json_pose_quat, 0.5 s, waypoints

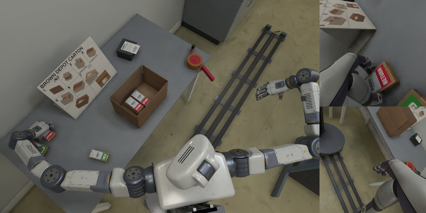R 380 -546 234, -4 -17 -98, 23 96 -17, 96, tips 15 -12 123, 21 106 124, 4 107 125, -12 107 122, -28 104 102. L 458 734 24, 13 21 -97, -74 67 5, 54, tips 15 -9 125, 24 -78 125, 6 -78 126, -10 -41 66, -21 -40 59. Base. Camera 8 160 1227, 39 -10 -92, -17 -98 3
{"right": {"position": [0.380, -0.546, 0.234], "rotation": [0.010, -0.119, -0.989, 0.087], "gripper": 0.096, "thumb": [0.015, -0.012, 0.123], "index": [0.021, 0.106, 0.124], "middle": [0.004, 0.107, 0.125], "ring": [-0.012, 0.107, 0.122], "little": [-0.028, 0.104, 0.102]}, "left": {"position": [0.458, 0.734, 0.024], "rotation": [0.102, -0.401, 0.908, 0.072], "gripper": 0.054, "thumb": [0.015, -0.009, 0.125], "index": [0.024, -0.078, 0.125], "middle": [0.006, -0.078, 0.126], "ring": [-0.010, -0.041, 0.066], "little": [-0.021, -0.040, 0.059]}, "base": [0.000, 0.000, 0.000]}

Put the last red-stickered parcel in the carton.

{"right": {"rotation": [0.010, -0.119, -0.989, 0.084], "thumb": [0.015, -0.013, 0.123], "index": [0.021, 0.106, 0.125], "little": [-0.029, 0.104, 0.103]}, "left": {"position": [0.457, 0.734, 0.048], "rotation": [0.101, -0.394, 0.910, 0.075], "gripper": 0.037, "thumb": [0.016, -0.026, 0.123], "index": [0.023, -0.070, 0.124], "middle": [0.006, -0.069, 0.123], "ring": [-0.010, -0.041, 0.061], "little": [-0.020, -0.041, 0.055]}}
